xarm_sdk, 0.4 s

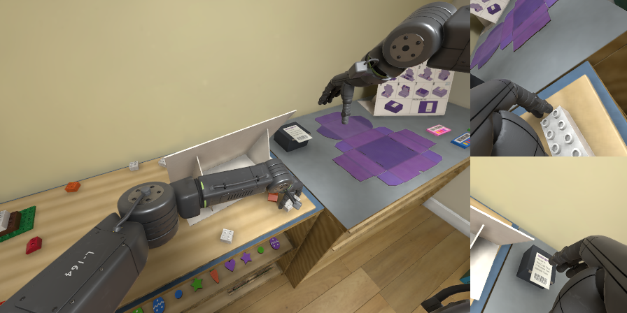R 503 -350 334, 0 0 -100, 100 0 0, 81, tips 13 -10 103, 18 89 104, 3 90 105, -11 90 102, -24 88 86. L 453 -274 36, 0 0 -100, -45 89 0, 76, tips 13 6 105, 19 -81 107, 6 -84 105, -8 -34 55, -18 -33 50. Base. Head -12 43. Camera 135 -20 568, 72 -15 -68, -20 -98 0
right.set_servo_cartesian([503.1, -350.3, 334.3, 179.8, 0.0, 90.0])
right.set_gripper_position(850)
right.move_thumb(12.5, -10.4, 103.3)
right.move_index(17.7, 89.0, 104.3)
right.move_middle(3.3, 89.6, 105.3)
right.move_ring(-10.5, 89.9, 102.2)
right.move_little(-23.7, 87.8, 85.8)
left.set_servo_cartesian([453.3, -273.8, 36.2, 179.9, 0.2, -153.3])
left.set_gripper_position(802)
left.move_thumb(12.7, 6.1, 104.6)
left.move_index(19.4, -81.0, 106.7)
left.move_middle(5.7, -84.1, 105.3)
left.move_ring(-8.4, -34.1, 55.4)
left.move_little(-18.1, -32.5, 50.3)
base.move(0.0, 0.0, 0.0)
head.move(-11.7, 42.6)

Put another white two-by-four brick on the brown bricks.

right.set_servo_cartesian([503.2, -350.1, 334.3, 179.9, 0.0, 90.0])
left.set_servo_cartesian([452.8, -273.4, 32.9, 179.9, 0.2, -153.3])
left.set_gripper_position(677)
left.move_thumb(12.8, -1.6, 104.7)
left.move_index(20.0, -83.6, 105.6)
left.move_middle(5.6, -75.7, 105.2)
left.move_ring(-8.5, -34.1, 55.1)
left.move_little(-17.7, -33.0, 49.9)
base.move(0.1, 0.1, 0.0)
